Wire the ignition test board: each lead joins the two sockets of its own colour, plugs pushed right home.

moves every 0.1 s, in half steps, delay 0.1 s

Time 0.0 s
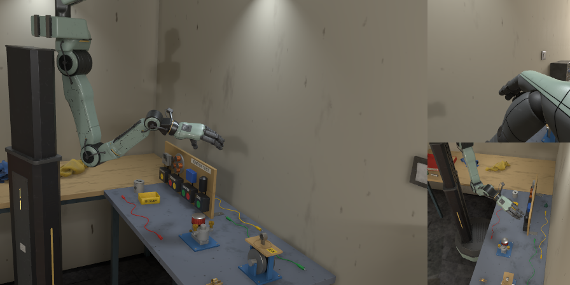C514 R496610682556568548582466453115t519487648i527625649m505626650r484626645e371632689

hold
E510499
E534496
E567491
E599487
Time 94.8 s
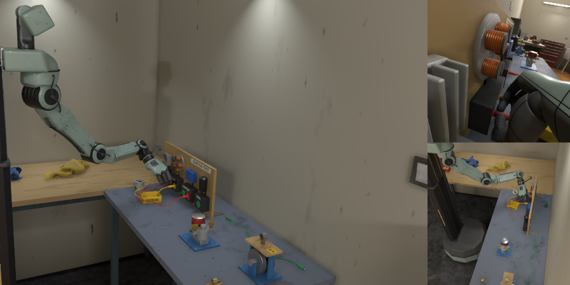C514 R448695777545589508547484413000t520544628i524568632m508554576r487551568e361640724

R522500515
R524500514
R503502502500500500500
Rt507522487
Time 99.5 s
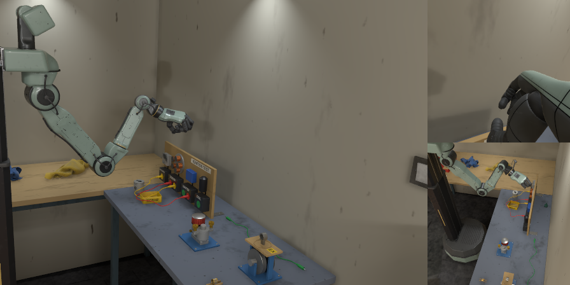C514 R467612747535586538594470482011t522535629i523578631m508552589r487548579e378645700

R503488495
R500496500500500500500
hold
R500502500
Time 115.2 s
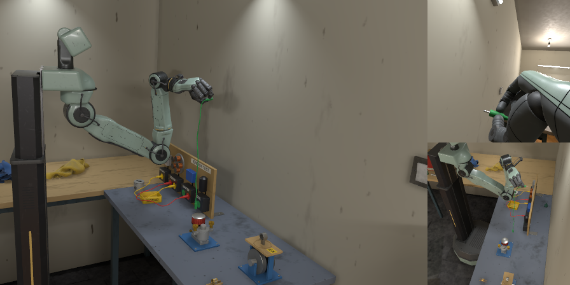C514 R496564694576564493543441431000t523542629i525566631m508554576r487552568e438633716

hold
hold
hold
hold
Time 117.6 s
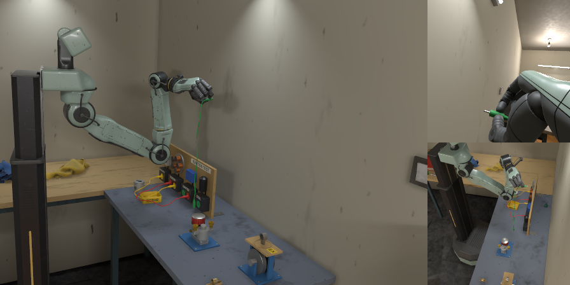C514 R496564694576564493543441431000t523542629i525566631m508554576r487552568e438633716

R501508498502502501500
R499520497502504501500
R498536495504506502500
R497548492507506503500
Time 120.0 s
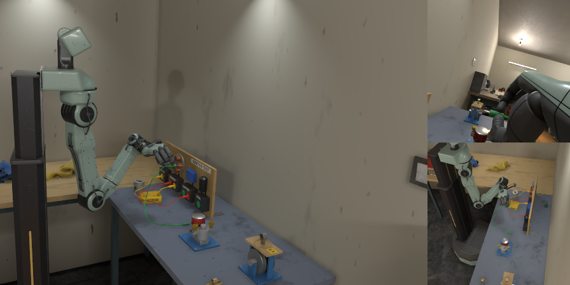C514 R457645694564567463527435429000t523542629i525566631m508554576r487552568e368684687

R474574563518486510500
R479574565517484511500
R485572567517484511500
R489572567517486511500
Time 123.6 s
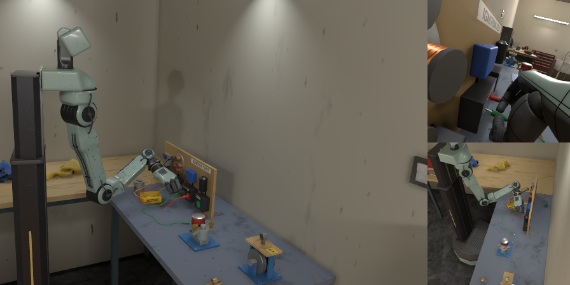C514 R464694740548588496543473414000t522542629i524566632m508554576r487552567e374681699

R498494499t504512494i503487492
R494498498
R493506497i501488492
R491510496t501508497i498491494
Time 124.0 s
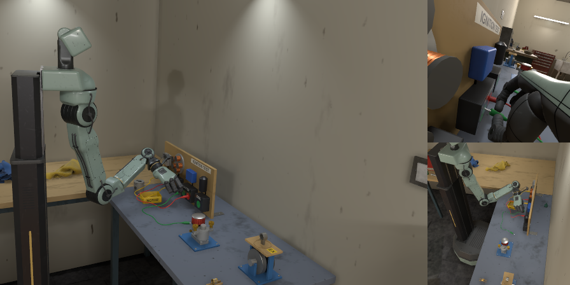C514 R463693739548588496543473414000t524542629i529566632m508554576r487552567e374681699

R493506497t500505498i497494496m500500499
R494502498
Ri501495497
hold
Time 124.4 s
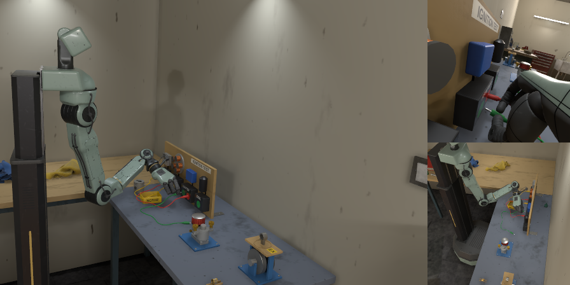C514 R462694739548588496543473414000t524541629i525566631m509554575r487552567e373682698

hold
hold
hold
hold
R506502500496492505500
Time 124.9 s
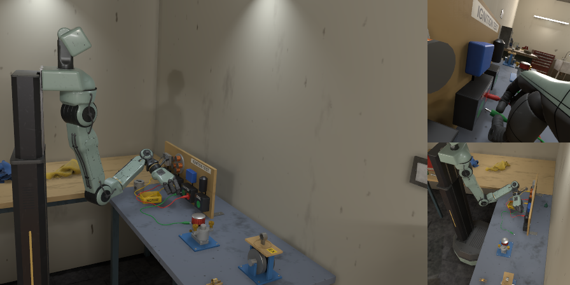C514 R462694739548588496543473414000t524542629i525566632m509554575r487552567e373682697

R511506500494486508500t501508496i501492495m500500501r500500501
R513504501496490505500t501509496i501491495
R509500504
R507500505
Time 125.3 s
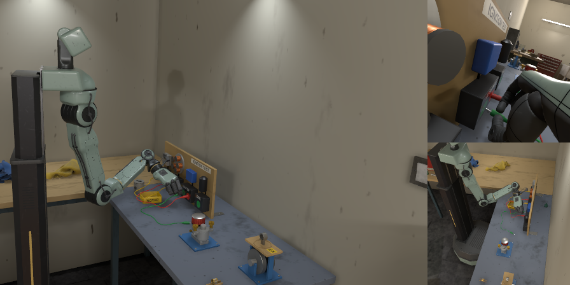C514 R464695739545589497550472418000t523542629i525566631m508554576r487552568e373682697

R505500504
R504500502
R504498502
Rt501510495i502490494
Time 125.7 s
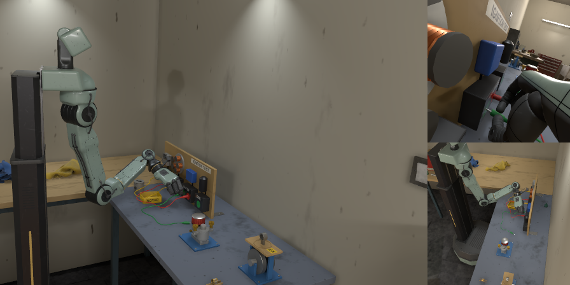C514 R465695740545589497550472418000t523542629i525566632m508554576r487552568e374682698

Rt502512494i503489493
Rt502514493i503487492
Rt502515492i502485490
R503500503t502517491i501483488
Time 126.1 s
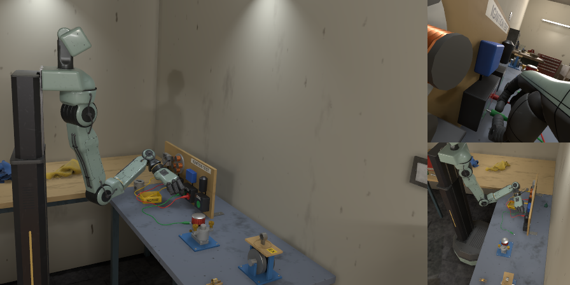C514 R465695740545589497549472418000t523542629i527566632m508554576r487552568e374681698

R501500503t503515492i502484489r500500499
Rt504518490i503482487
Rt504521488i504480486
R503500503503500497500t503519490i504482488
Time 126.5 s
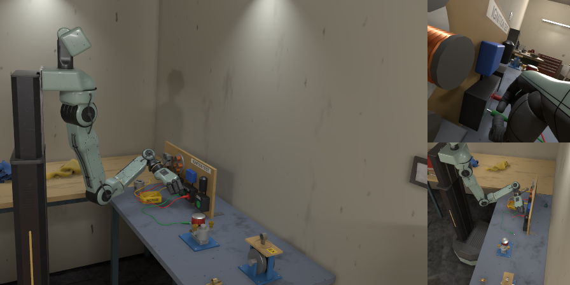C514 R465695740545589497550472418000t523542629i525566631m508554576r487552567e374681698

R506498507506502492500t504522487i505479485
R508496508506502492500t504524485i505477483
R509496510505502493500
R509496510
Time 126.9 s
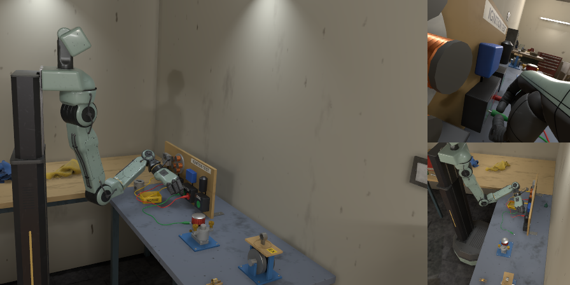C514 R466695741549587499547473416000t522543629i525566632m508554576r487552567e374682698

R511496509
R513496510
R514498512
R516498513t504524486
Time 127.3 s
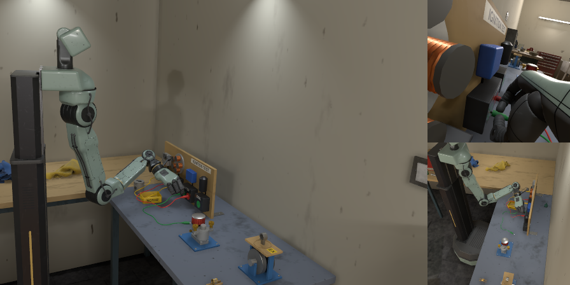C514 R467695741550587499546473416000t521543629i525566632m508554576r487552567e374681698

R518498514
R516498513
R518500514
R520500515
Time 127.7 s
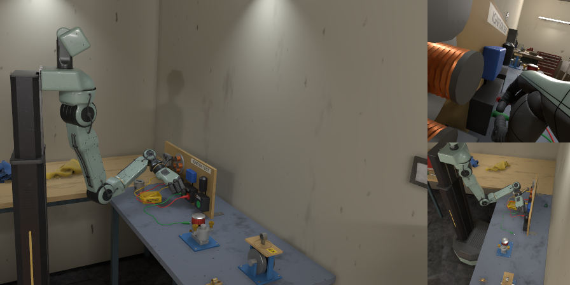C514 R468694742550587499546473416000t518544628i525567632m508554576r487552567e375681699

R522500516
R501502503
hold
hold
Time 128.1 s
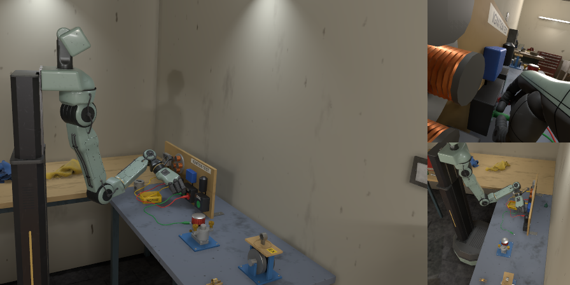C514 R468694742550586500546473416000t518544628i525567632m508554576r487552567e375681699

hold
hold
hold
R499500502
R496500498
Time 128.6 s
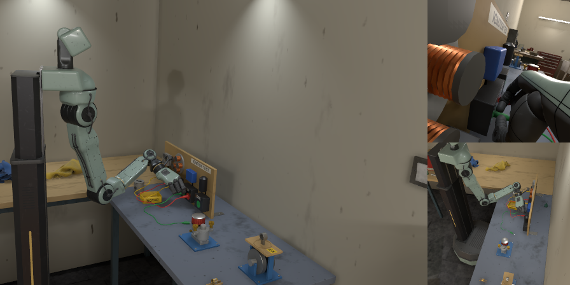C514 R468694742550587499546473416000t518544628i525567633m508554576r487552567e375681699

hold
hold
Rt506518490i504481487
Rt502506497i501493496
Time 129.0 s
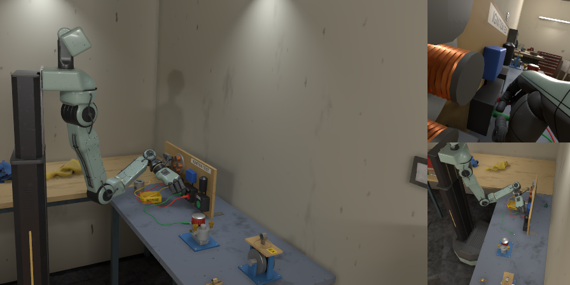C514 R468694742550587500546473416000t518544628i525567633m508554576r487552567e375681699

Rt500499500i501500500
Ri501501500
Rt500499500i500501500
R498502499t500499500i500501500
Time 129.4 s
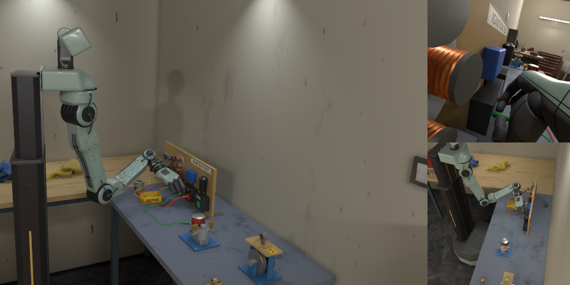C514 R468694742550587500547473416000t518542628i525568633m508554576r487552567e375681699

Rt499497500i499503500
Rt501492501i499508499m500499504r500498504
Rt503491500i498511497m500498508r500497507
Rt503495500i499506498m500498509r500498509
Rt502499500m499500507r500499507
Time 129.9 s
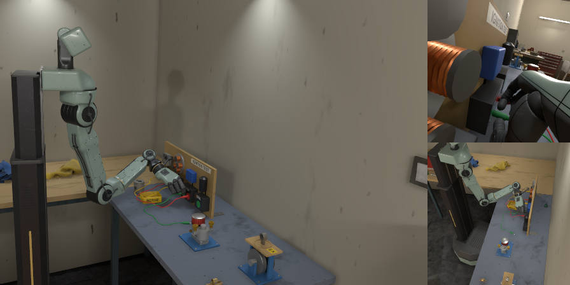C514 R467694742550587500547473416010t519535629i524576631m509552580r487550571e374681699

Rt501502500i500499500m499501505r500500505
Ri500499500
R494494500t501501500m500500502r500500502
R488486497
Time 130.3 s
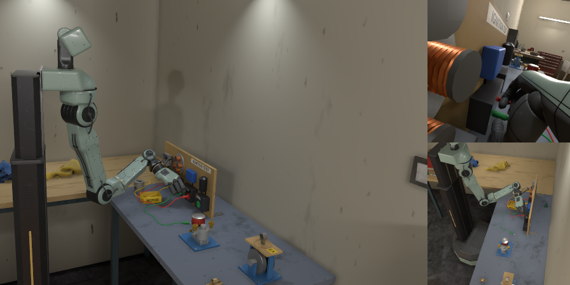C514 R467694742550587500547473416011t521535629i523578630m508552588r487549579e374681699

R480478490501500498500m500500501
R477474477503502497500
R481482453509506493500
R489494428513510490500
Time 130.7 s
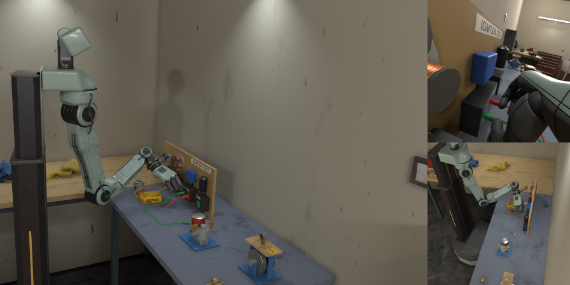C514 R463690740551586501546473415010t522535629i523578630m508552589r487549580e372682697

R496508410516514487500
R501516399519516486500
R503518395518516488500
R503516395516516492500
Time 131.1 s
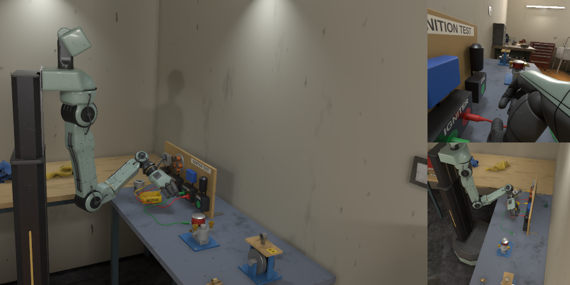C514 R463691721558581506536481409010t522535629i523578630m508552589r487549580e364685682

R503516395515516495500
R504516396513516499500
R504516402512516503500
R505514411509514504500
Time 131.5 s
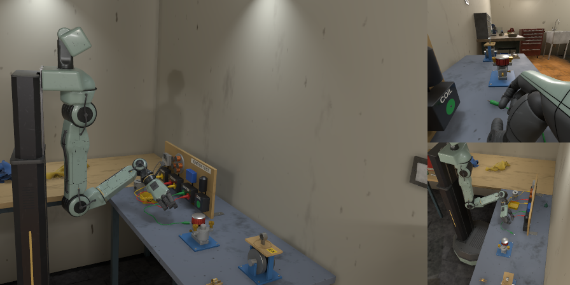C514 R463694698562578509524492403010t522535629i523578630m508552589r487549580e353685672

R504510432507512503500
R503506456504508502500
R502502479
R500502496500502500500
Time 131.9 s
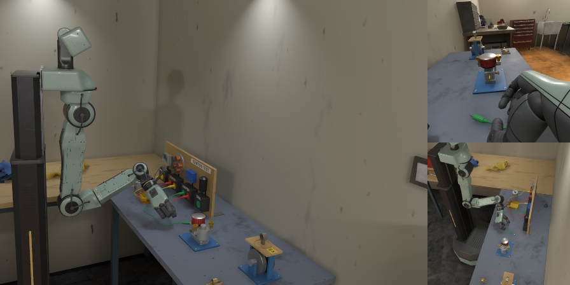C514 R464697682561579509517499401010t522535629i523578630m508552589r487549580e348684671

hold
hold
R513506501498502504500
R526512504498504510500
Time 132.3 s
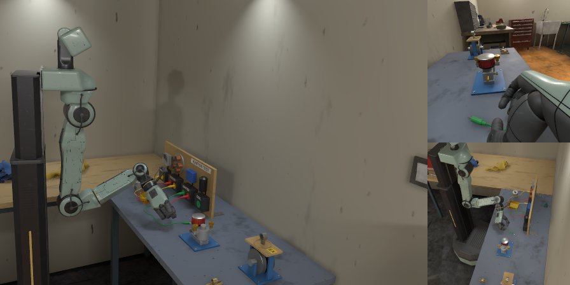C514 R464697682561579509516499401010t522535629i523578630m508552589r487549580e348684671

R540520508499508517500
R551526508498510521500
R549528507499508519500
R536526506498506514500
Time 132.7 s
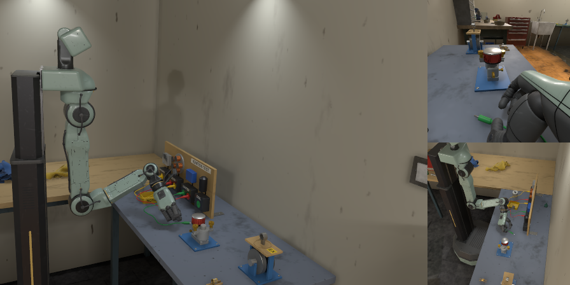C514 R472702683552585505511499401010t522535629i523578630m508552589r487549580e361685677

R520524504
R510522502
R504516502
R500510500
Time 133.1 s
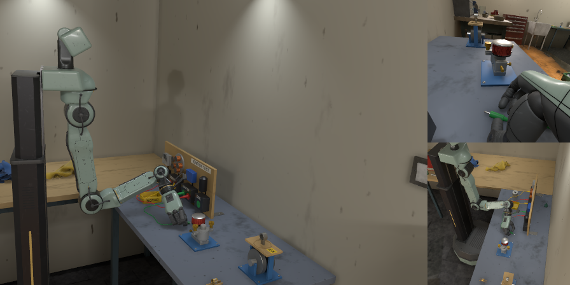C514 R477707684547588503508499400010t522535629i523578630m508552589r487549580e369684680

hold
hold
Rt499501500i500498500
Rt499504500i500495500
hold
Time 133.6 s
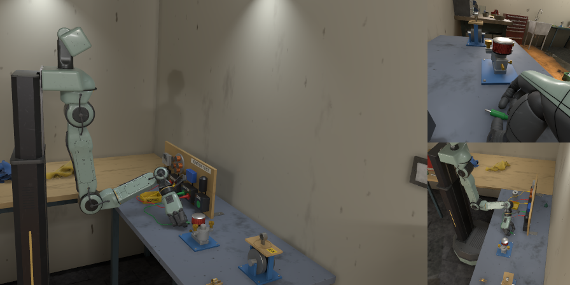C514 R477708684547588503508499400009t523536628i523577631m508552589r487549580e368684680

Ri501495500
Ri501495500
Rt500501500i501495500
Rt500502500i501495500
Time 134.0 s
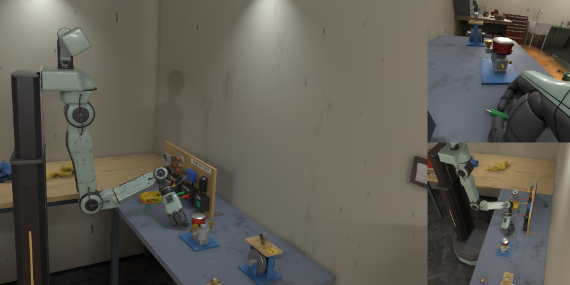C514 R477708684547588503508499400003t522539628i524571631m508552589r487549580e368684680

Rt500503501i500495500
Rt500499500i500499499
Rt500501499i500498498m500500499r500500499
Rt500504498i501496497m500500496r500500496
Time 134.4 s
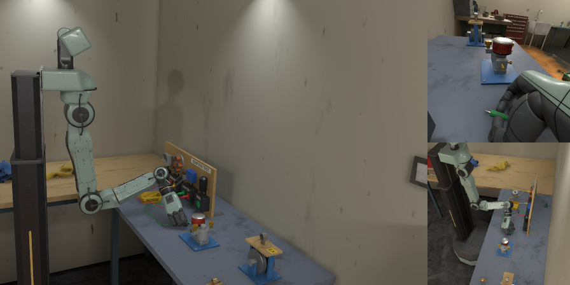C514 R477708684547588503508499400000t523540629i525567631m508552589r487549580e368684680

Rt500505498i501495498
Rm500500496r500500496
R500496500t500505499m500500496r500500497
R500490500t500503499i500498499m500500496r500500497
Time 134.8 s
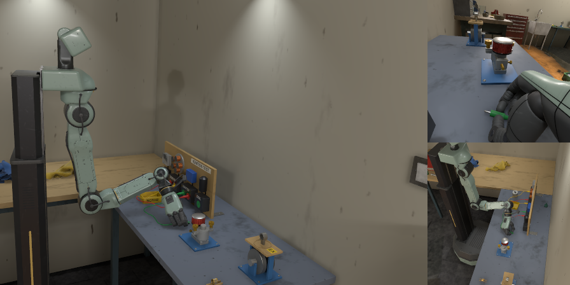C514 R477709684547588503508499400000t523541628i525566630m508552585r487549575e368684680

R502476501m500500496r500501497
R502466501i500498499m500501497
R500468500m500501499
R500476500
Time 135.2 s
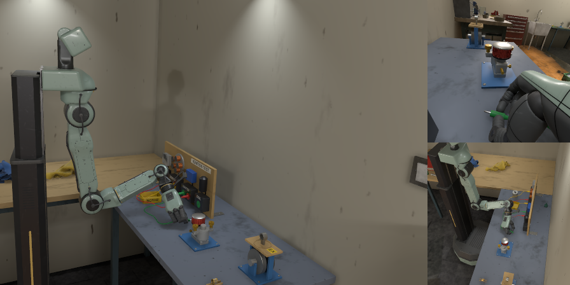C514 R477704684547588503508499400000t522541628i525567630m508553580r487550572e370684681

R500486500
hold
hold
hold
R500498506504496502500t501504499i501496499
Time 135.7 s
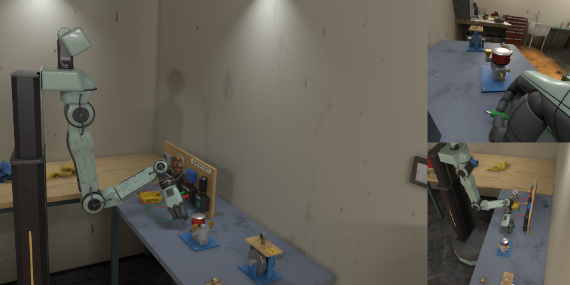C514 R477701684547588503508499400000t522541628i525567630m508553580r487550571e371684681

R500494515506490502500i501496498m500500498r500501498
R497490527507482503500t501505498i501495498m500500497
R497488538511476505500r500501498
R498486542513470505500m500501498r500501498
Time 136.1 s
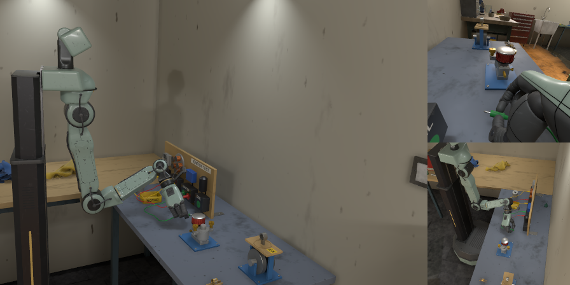C514 R477699688545589510516503401000t522541628i525566631m508553578r487551570e370684681

R499484545515468506500t501506498
R504484543513472505500t501505498
R510486539511478505500t501506498
R517492533507486503500t501505498
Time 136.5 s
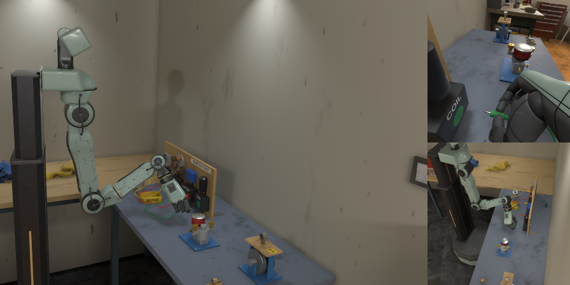C514 R477696698537589528537514408000t522541628i525566631m508554576r487552568e371684681

R522496524504492500500
R519498517
R514500508
R507500503
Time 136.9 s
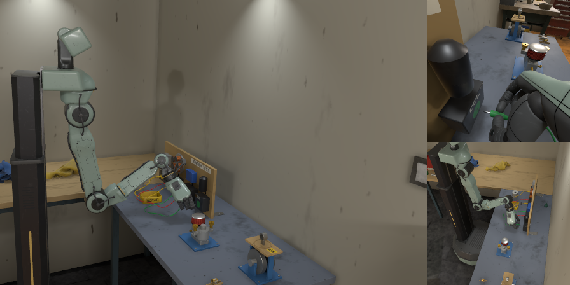C514 R481695704534588534543517412000t522541628i525566631m508554576r487552568e375683683

hold
hold
R503498503499500502500t501506497i501494497
R508498506t501508496i501492496
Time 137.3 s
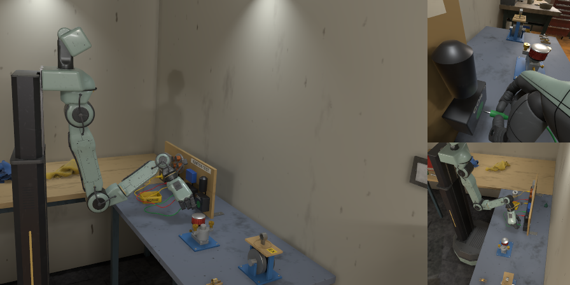C514 R482695705534588534543517411000t522541628i525566631m508554576r487552568e376683683

R510500506t501509496
R507500505i501492496
R505498504
R506498502
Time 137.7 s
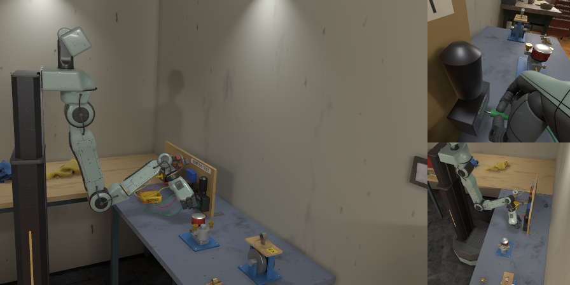C514 R483695706533588533543517411000t522542628i525566631m508554576r487552568e378683684

R506500502
hold
R501500503
Rt502510495i502491495
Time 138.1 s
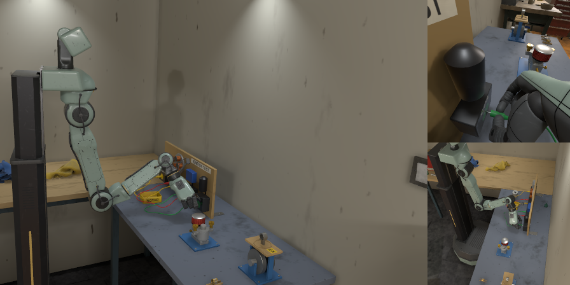C514 R484695706533588533543517411000t522542628i525566631m508554576r487552568e379683684

R502500501t502512494i502489494
Rt502514493i502487493
Rt503517491i504484490
Rt504523487i505479486
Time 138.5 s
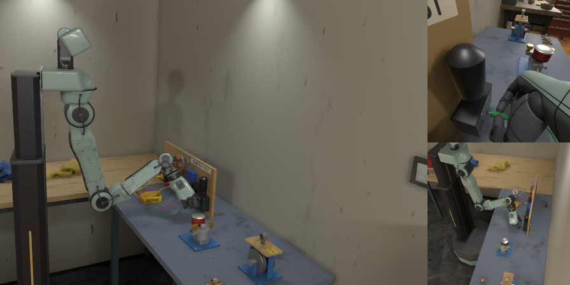C514 R484695706533588533543517411000t522542628i525566631m508554576r487552568e379683684

R502500501t504524486i505478485
R506500502t504525485i505477484
R507500503
R509500504
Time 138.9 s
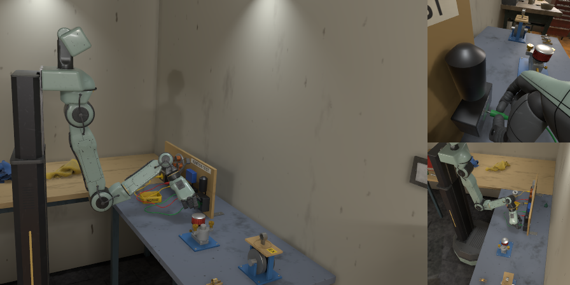C514 R485695707533588534543517411000t522543629i525566631m508554576r487552568e379683684

R511500505
R510500506
R512500507
R514500508
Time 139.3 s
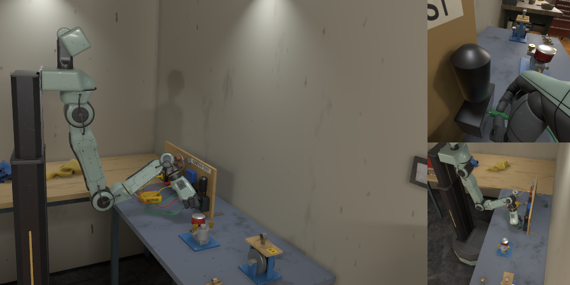C514 R486695707533588533543517411000t522543629i525566631m508554576r487552568e380682685

R516500509
R514500508
R516500509501500498500
R520500510
